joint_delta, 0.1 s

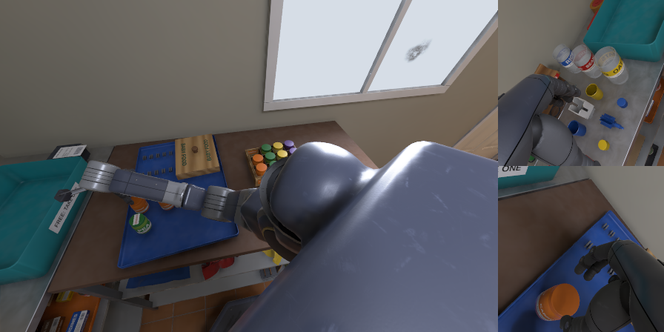R joints 6 49 -37 67 -1 -85 51, 643 -128 112, -1 0 -100, 91 -41 0, 55, tips 15 12 125, 24 82 125, 6 82 125, -10 40 66, -22 39 60. L joints 78 82 -52 112 74 -98 32, 429 357 346, 0 0 -100, -99 -15 0, 96, tips 15 12 123, 21 -106 124, 4 -106 125, -13 -107 122, -28 -104 102. Torso joints 622. Base. Head -56 47. Camera 79 -64 663, 38 -56 -73, -83 -56 0

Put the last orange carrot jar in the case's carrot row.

R502496500503498504502501t500500500i500500500m500500500r500500500l500500500 L500500500500500500500500 B500500500
